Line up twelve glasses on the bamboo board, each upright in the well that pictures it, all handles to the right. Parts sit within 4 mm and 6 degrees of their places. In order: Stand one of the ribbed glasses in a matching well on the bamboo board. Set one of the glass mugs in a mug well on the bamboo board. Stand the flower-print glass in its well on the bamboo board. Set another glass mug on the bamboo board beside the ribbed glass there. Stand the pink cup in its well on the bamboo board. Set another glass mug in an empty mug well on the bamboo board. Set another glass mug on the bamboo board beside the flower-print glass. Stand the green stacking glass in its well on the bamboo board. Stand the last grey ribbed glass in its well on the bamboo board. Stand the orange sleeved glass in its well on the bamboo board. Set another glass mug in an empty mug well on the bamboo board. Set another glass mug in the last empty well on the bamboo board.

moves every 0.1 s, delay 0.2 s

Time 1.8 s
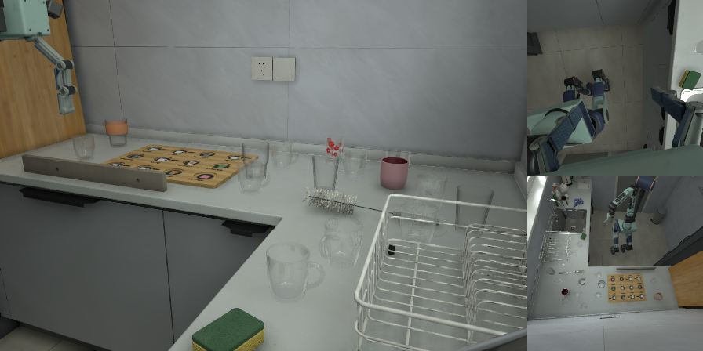C518 R398534432500600499598500480138e317458398

hold
R500498500
R500493500e500492500
R500485500e500484500
R500479500e500479500
R500474500e500479500
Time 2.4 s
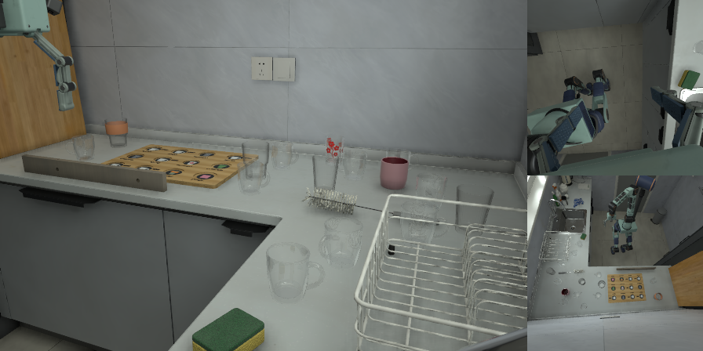C518 R398530432500600499598500480138e317454398

R500475500e500479500
R500478500e500479500
R500479500e500479500
R500479500e500479500
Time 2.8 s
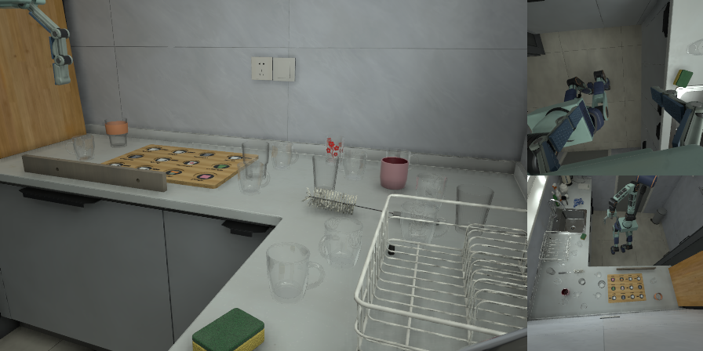C518 R398518432500600499598500480138e317445398

R500481500e500479500
R500480500e500479500
R500479500e500479500
R500479500e500479500
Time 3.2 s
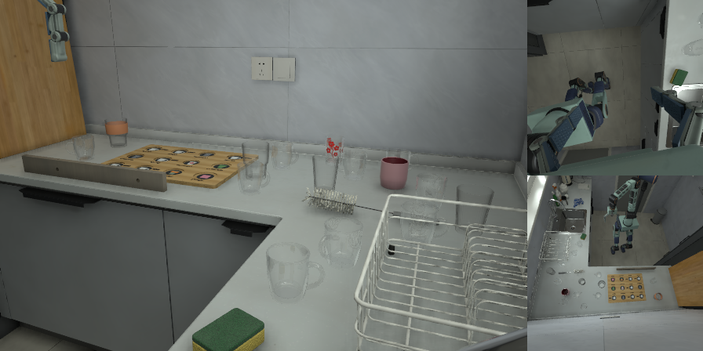C518 R398511432500600499598500480138e317436398

R500482500e500479501
R500489500e500482501
hold
hold
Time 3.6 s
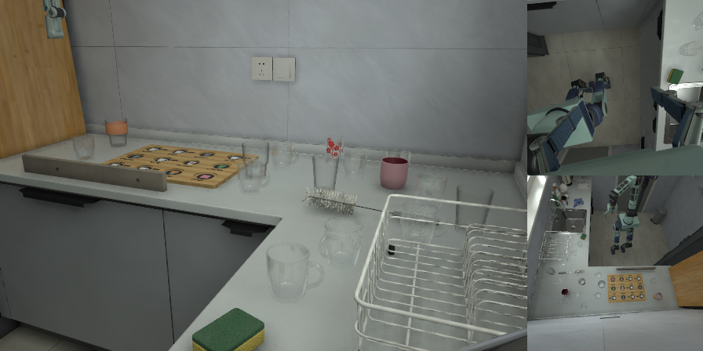C518 R398503432500600499598500480138e317427398

hold
hold
hold
B501499499
B505497495
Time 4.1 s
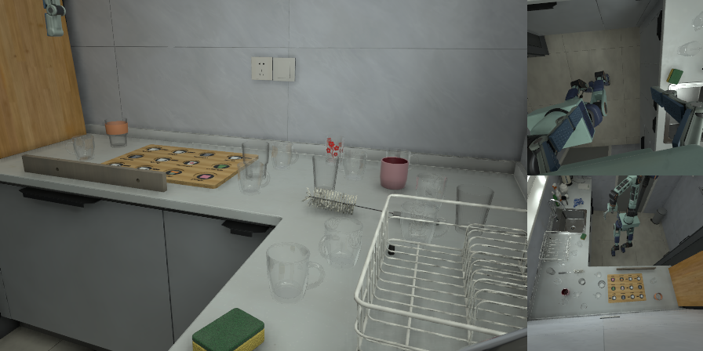C518 R398503432500600499598500480138e317427398

B513493487
B521488478
B529482470
B536478463
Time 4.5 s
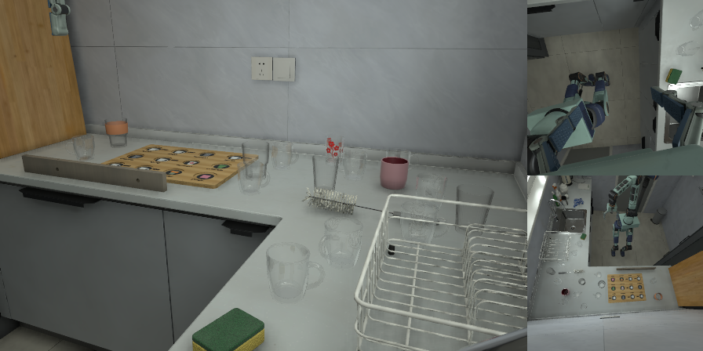C518 R402503433500600500597500476138e321427402

B542474456
B547471451
B551467447
B554465443
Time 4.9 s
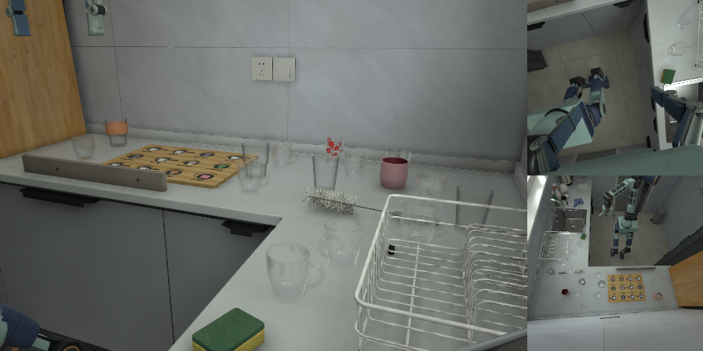C518 R422503438500600500593500462138e334427416

B557463439
B559462437
B558462438
B557463440
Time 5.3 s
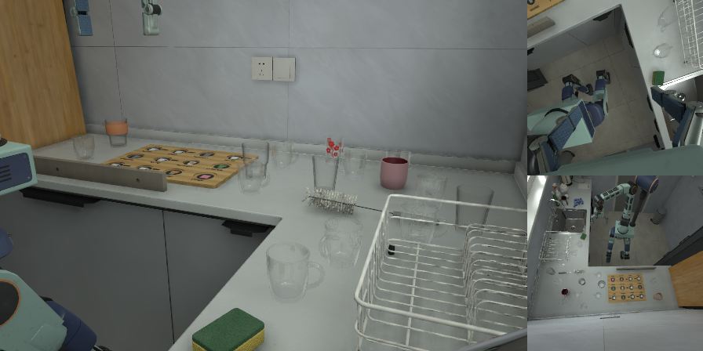C518 R443503439500600500585500448138e356427433

B555464442
B553466444
B548470449
B543473454
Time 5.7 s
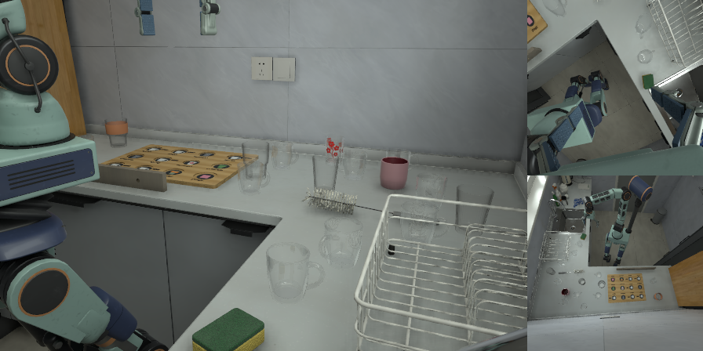C518 R468503436499600500575500434138e380427446

B537476460
B531481467
B524486475
B517491483
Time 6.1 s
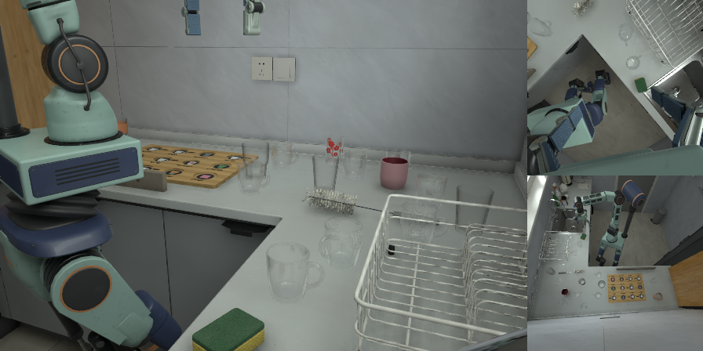C518 R485503430499600500565500424138e398427452

B509495491
hold
hold
hold
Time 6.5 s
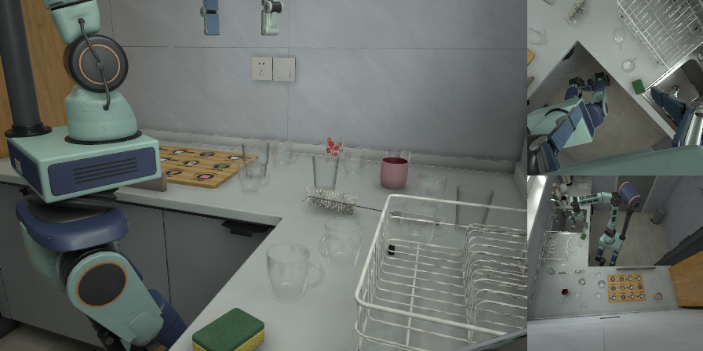C518 R487503429499600500564500423138e403427453

hold
hold
hold
R509505504501501499464
R520511508501503498500
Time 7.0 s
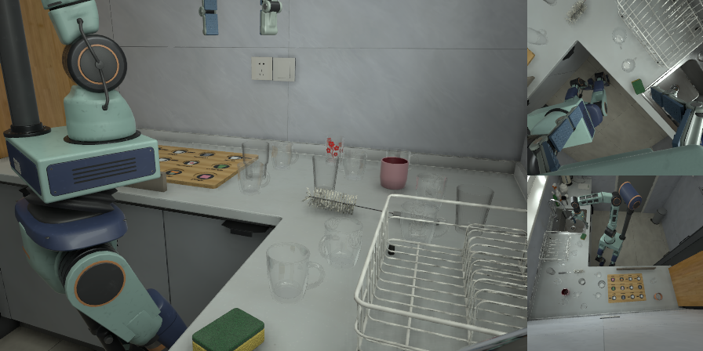C518 R487503429500600500563500423138e403427453

R532518513502505498500
R539522516502506497500
R543524517502507496500
R545524518502507496500
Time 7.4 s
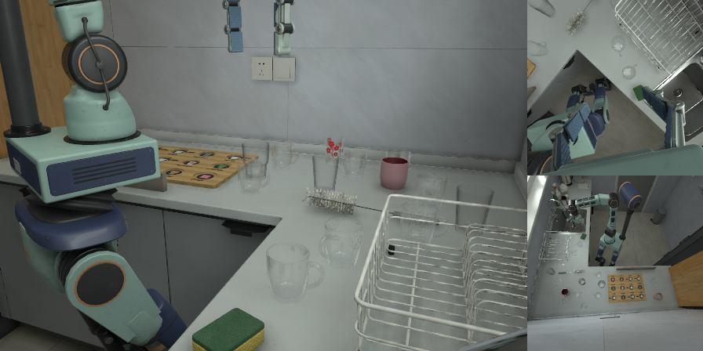C518 R502512435503600503557500418102e415425459

R545524518502507496500
R545525518503507495500
R545525518503507495500
R545524517502507495500
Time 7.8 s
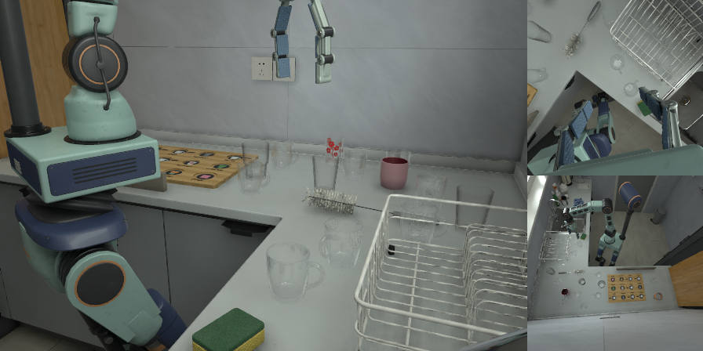C518 R519521442508600505550501413102e435427471

R545524518502507495500
R544524518502508495500
R545525518502507495500
R546525518502507494500
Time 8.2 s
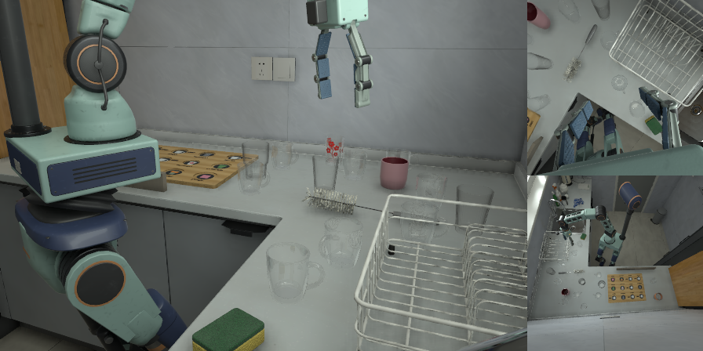C518 R538532449514599507540501408102e452433478

R545524518502507494500
R544524518501507495500
R545524519501507495500
R546525519501507495500e529526513
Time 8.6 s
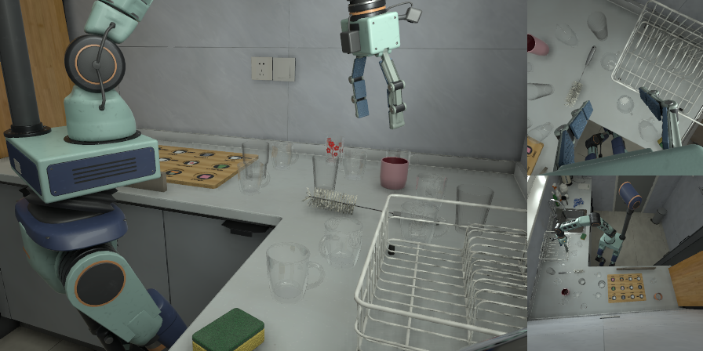C518 R559544458521598507529500404102e467442483

R545524518502507494500e529528512
R546524518501507494500e527529510
R545524518501508494500e526530508
R545524519501508495500e526533508
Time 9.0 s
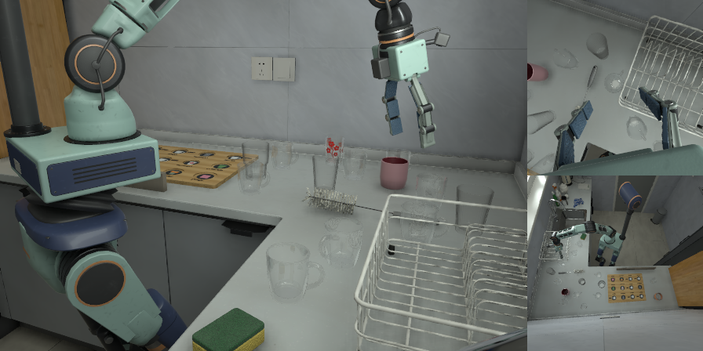C518 R579555465528596505519500402102e480455488

R545524519501507495500e525536507
R545524518501507494500e524539506
R545525518501507494500
R545524518501507494500
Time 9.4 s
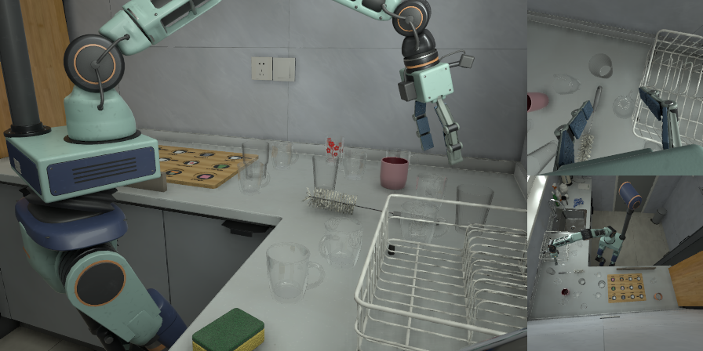C518 R596564472534594503509500400102e491471491

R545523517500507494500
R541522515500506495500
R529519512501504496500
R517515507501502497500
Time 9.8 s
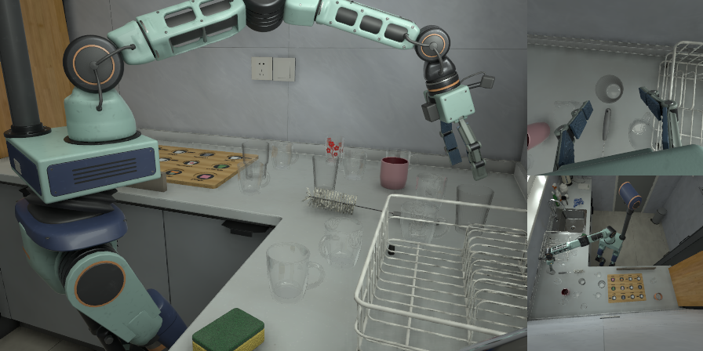C518 R615576480540592499498499400102e500493489

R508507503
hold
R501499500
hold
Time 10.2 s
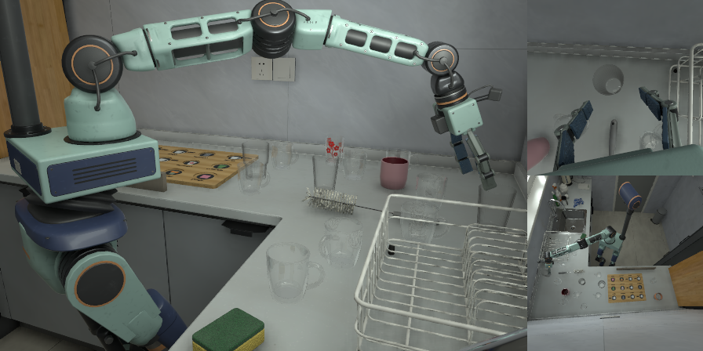C518 R618579481542591499497500400102e503500487

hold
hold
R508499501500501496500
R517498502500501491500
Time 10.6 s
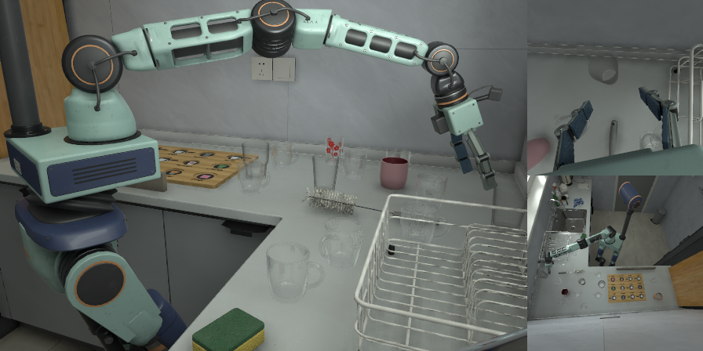C518 R618579481542591499497500400102e503500487

R525498503499500487500
R531499503499500484500
R535505504500500482500
R534512503500500482500
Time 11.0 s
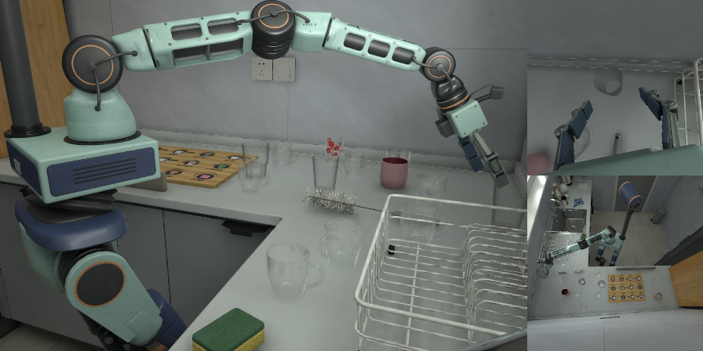C518 R628578482557582498497500400102e503502489

R522523501499500488500
R509533501
R503531501500500498500
R501521500500500499460
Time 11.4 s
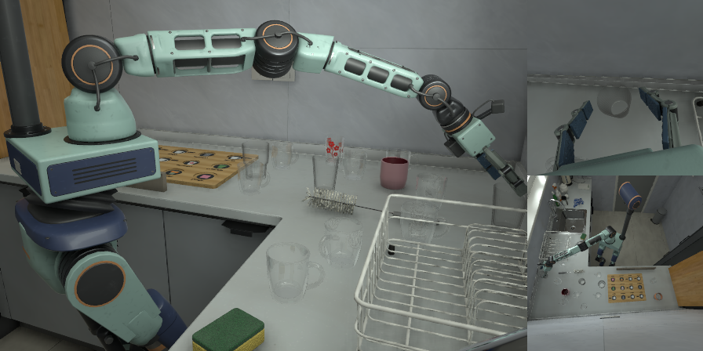C518 R638587483570571498497500400102e504514487

R500509499500500499460
R500503499500500500460
R500500500500500500463
hold
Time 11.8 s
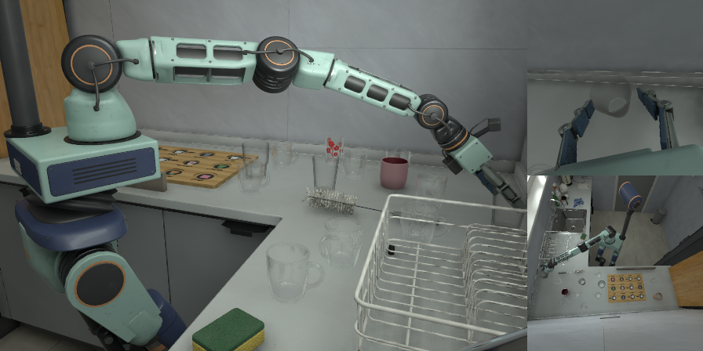C518 R638593483571571498497500400076e504519486

hold
R500501500
hold
hold
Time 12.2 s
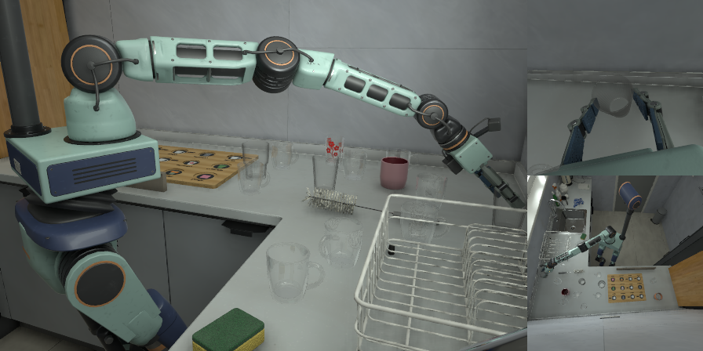C518 R638593483571571497497500400073e504519486

hold
R500489500
R500475500
R500457501
R497449503
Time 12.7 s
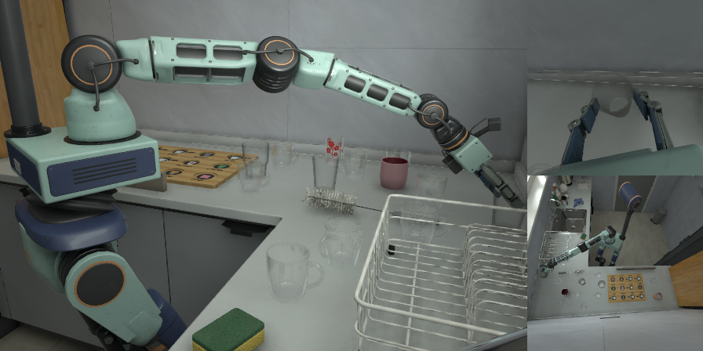C518 R638588483571571497497500400073e504514487

R486453512500498500500e488450521
R473464522500496500500
R462478531500496500500
R457489535500495500500
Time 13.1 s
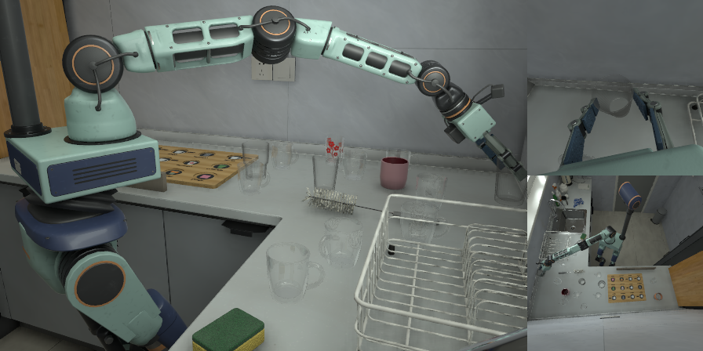C518 R634571486571571499499500400073e499493494

R455495536500495500500
R456496535500494501500
R456497536500494501500
R456497535500494501500
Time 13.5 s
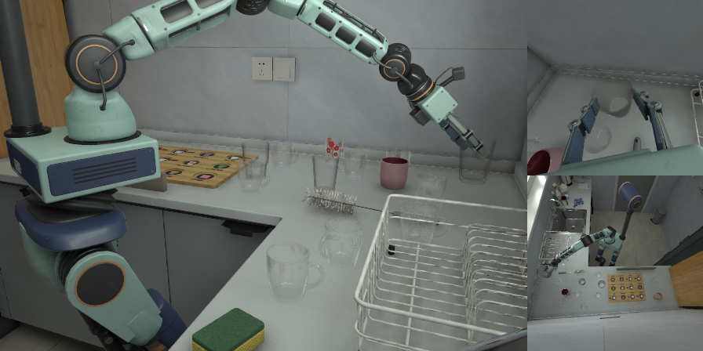C518 R616566501571570504506500400073e488472499

R456496535500494501500
R457496535500494500500
R457496535500495500500
R457496535500495501500
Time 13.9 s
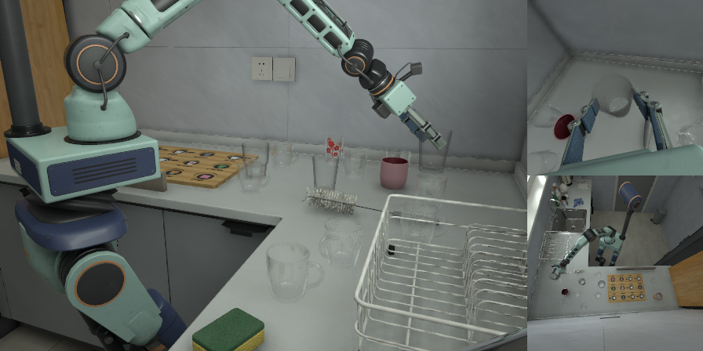C518 R597565517570570511515500401073e480459497

R456496536500494501500
R457497535500494500500e484484499
R457497535501494500500e484486499
R457497535501495500500e482488504
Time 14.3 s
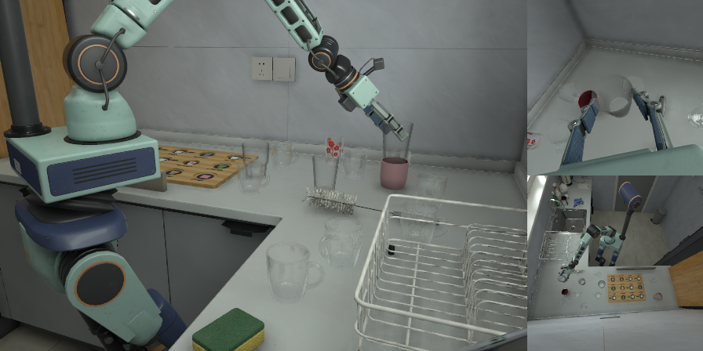C518 R576563534569570517524500403073e471451498

R456497536500495500500e481490508
R456498536500494500500
R457498535500494500500
R457498535500494501500
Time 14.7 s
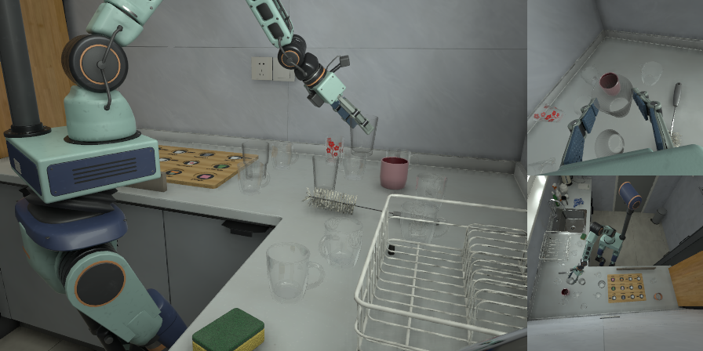C518 R560562548568570522531500405073e463446500

R456498535500494501500
R457498535500495500500
R457498535500495500500
R456498536500494500500
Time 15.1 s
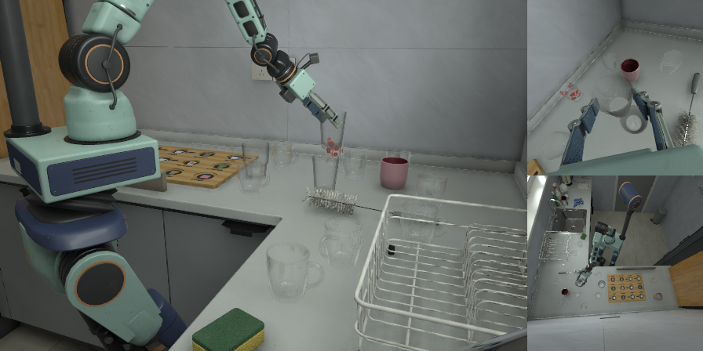C518 R541561563565570528539500408073e455443505

R456498535500494500500
R456498535500494500500e486499509
R456498536501494500500
R456499536501494500500
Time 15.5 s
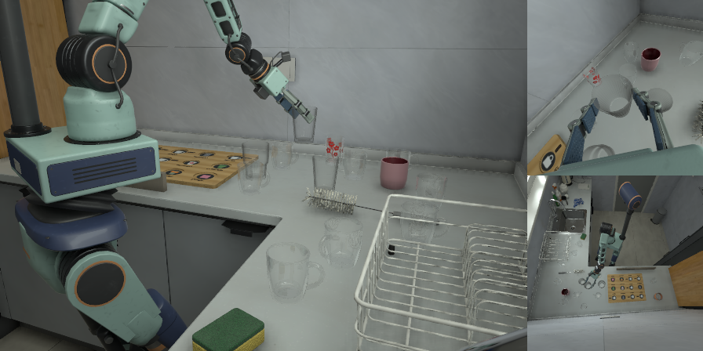C518 R520561580563570534548499412073e447442510

R456499535500494500500
R457499535500494500500
R456500536500494500500
R456500535501494500500
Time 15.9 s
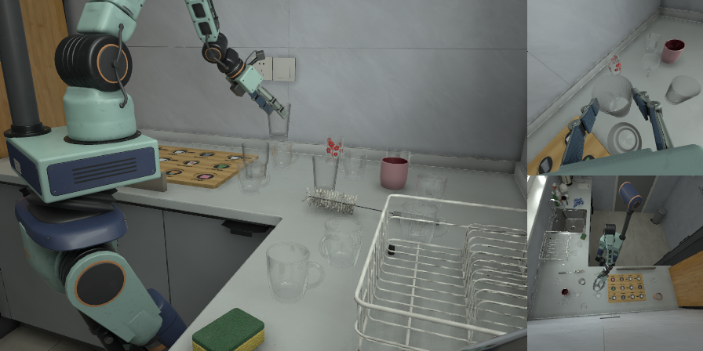C518 R503560594560570538554500416073e440443516

R455499536501494500500
R456500536501494500500
R457505534500494500500
R457509534500494500500
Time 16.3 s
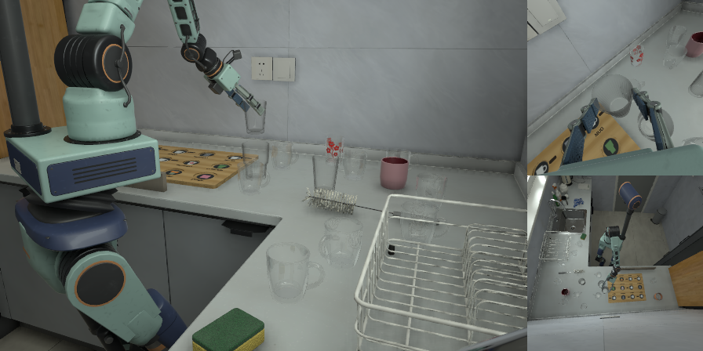C518 R484560610557570544561500421073e435446522

R458514534500495500500
R459520533501495500500
R460522532501494500500
R460521532501494500500
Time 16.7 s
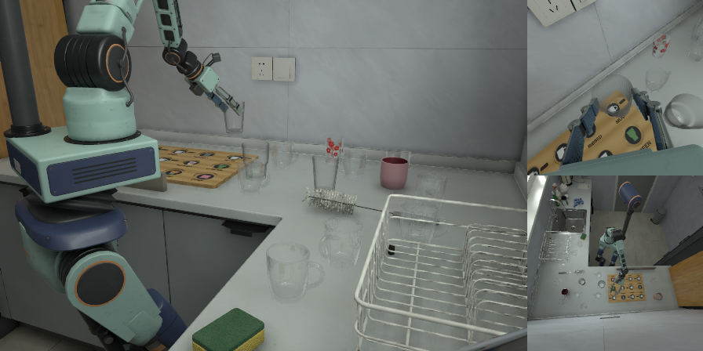C518 R466565625554570547567500425073e430454532

R461520531501494500500
R463520529500495500500
R472515522500496500500
R481510515501497501500
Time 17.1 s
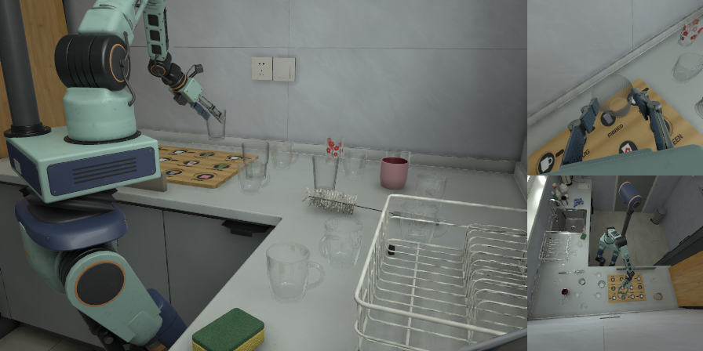C518 R447576640549569552573499432073e425465542

R492503507
R497500502
hold
R500499500
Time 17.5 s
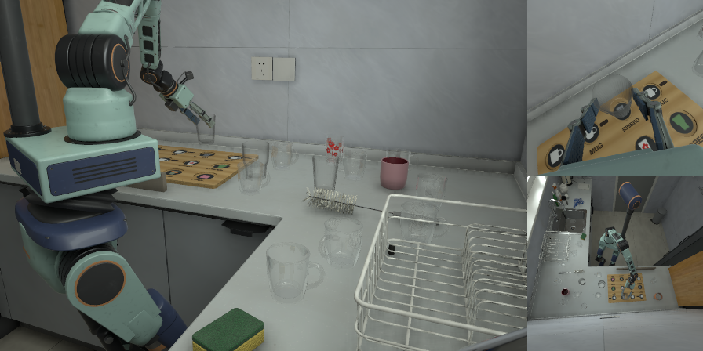C518 R442579644548569554575501433073e423469544

R500501500
R501508499
R502515499500500499500
R501520500
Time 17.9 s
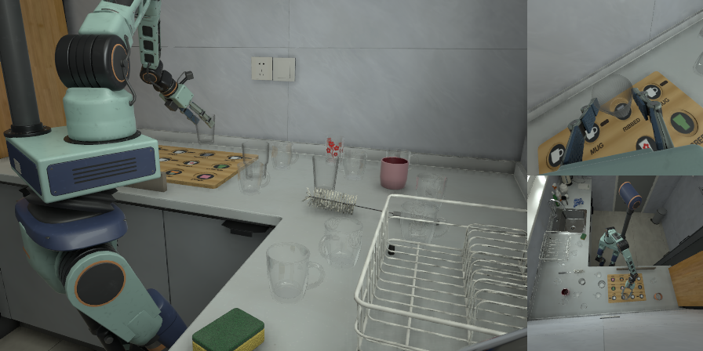C518 R442580644547570554575501433073e423470545

R500522500
R500518499
R500512499
R500506500
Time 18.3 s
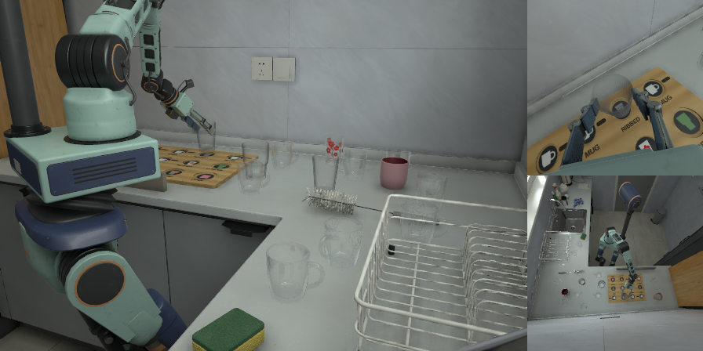C518 R443588644548569554575500433073e422476548

R500504500500500500520
hold
hold
hold
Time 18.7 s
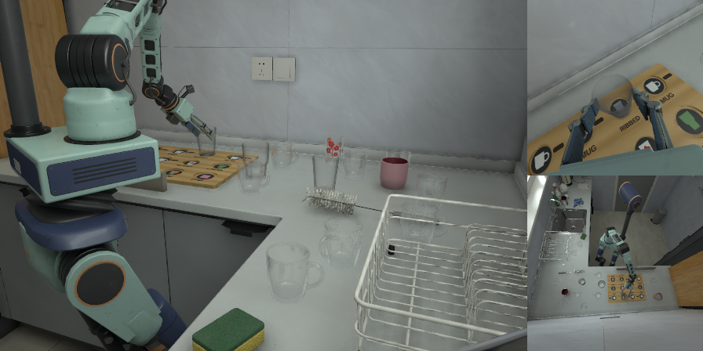C518 R443591644548569554575500434084e422477549

hold
hold
R500489500
R500476500
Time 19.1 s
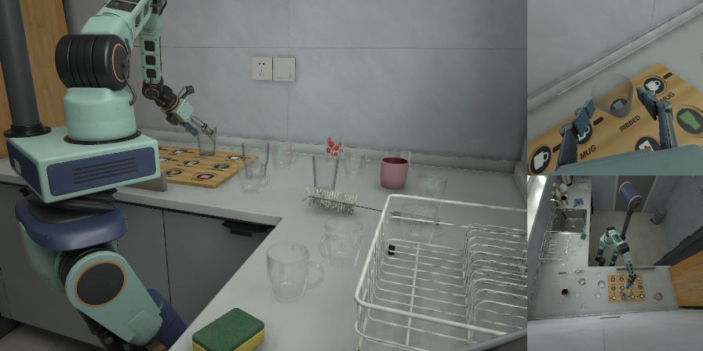C518 R443591644548569554575500434093e422477549

R501462499
R505457497499501501500
R519462492497507503500
R533473485494513505500
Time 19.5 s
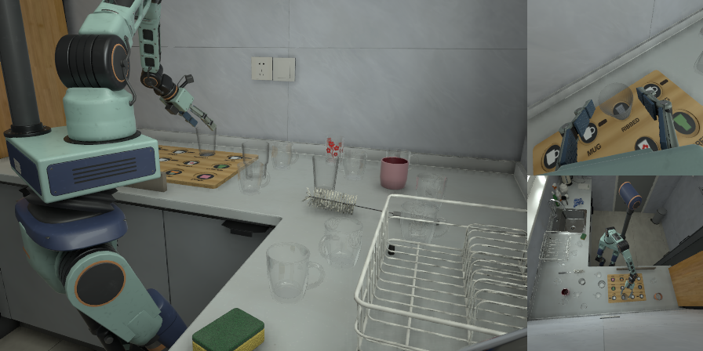C518 R443577643548569554574500433093e424467543

R541485482494515506500
R542493481494516507507
R542500481494516508500
R542503481495516508500
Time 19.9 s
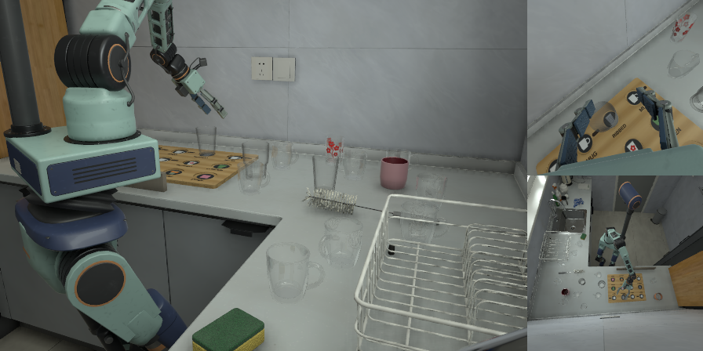C518 R461569635551579535556500417095e433463539

R541504481496516507500
R541504481496516507500
R541505481496516508500
R542504481497516509500
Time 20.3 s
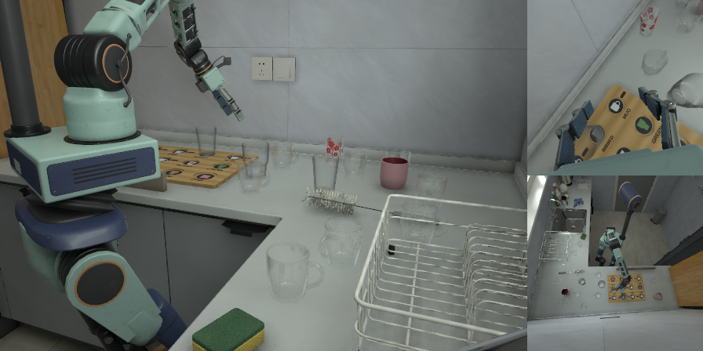C518 R477570628548585520538500407100e444466538

R542504481498516509500
R542504481498516508500
R541507482499516508500
R541510482500515509500
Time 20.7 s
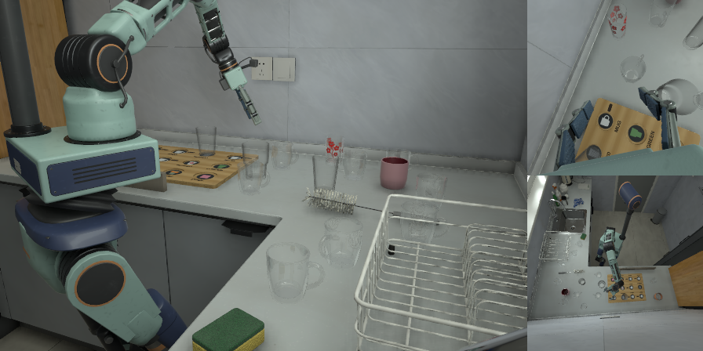C518 R495572619540592506514500401100e456472536

R540516482500515509500
R536521484500514508500
R524522489500510505500
R513517494500505502500e505513502
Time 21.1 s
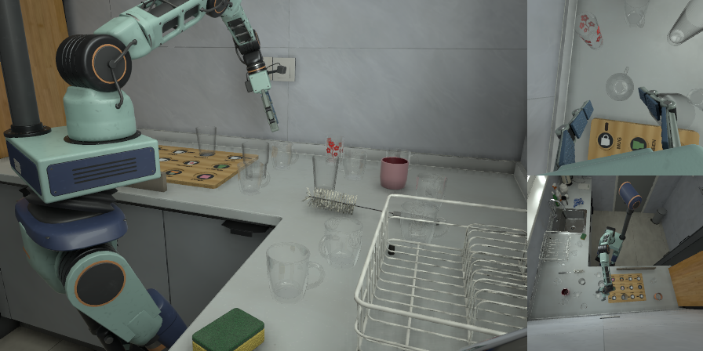C518 R513580611526596497490500401100e467482534

R505509497
R501503500
hold
hold
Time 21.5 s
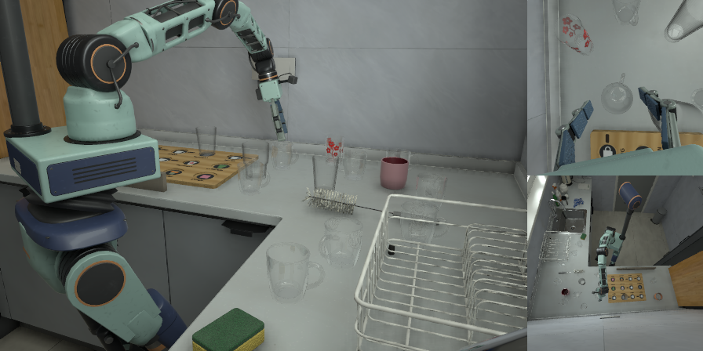C518 R515583610525597497487500401100e469486534

R500509499
R501518498
R501527499
R500528500
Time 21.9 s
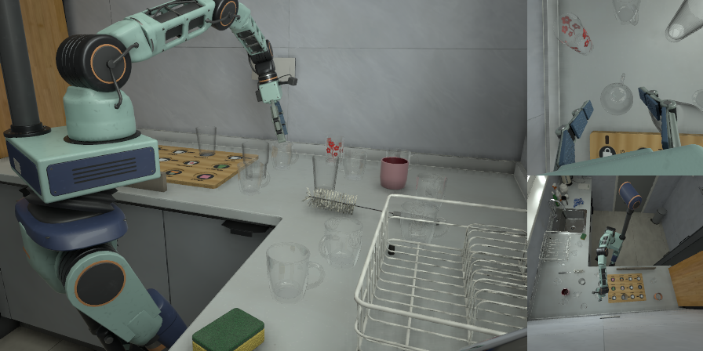C518 R516588609526597496487500401100e469488535

R499524500
R500515500501500500460
R500507500501500500460
R500502500500500500460
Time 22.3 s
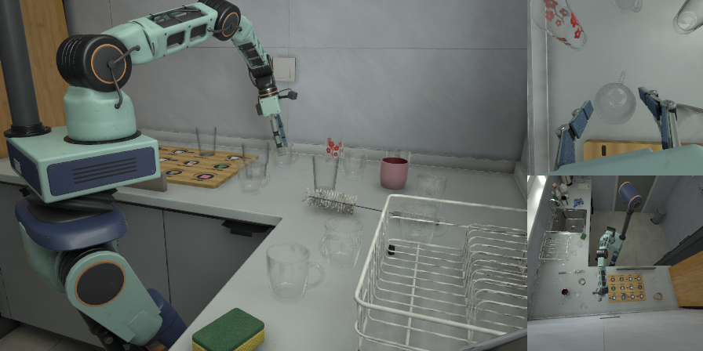C518 R515597609526597497487500401099e470493536

R500500500500500500466
R500500500500500500500
hold
hold
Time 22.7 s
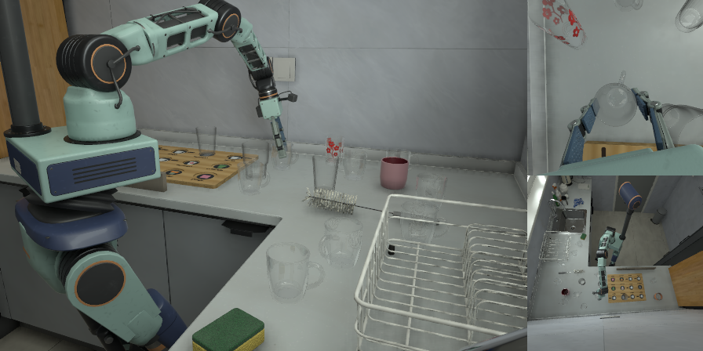C518 R515597609526597497487500401073e470493536

hold
R500489500
R499476500
R498460502
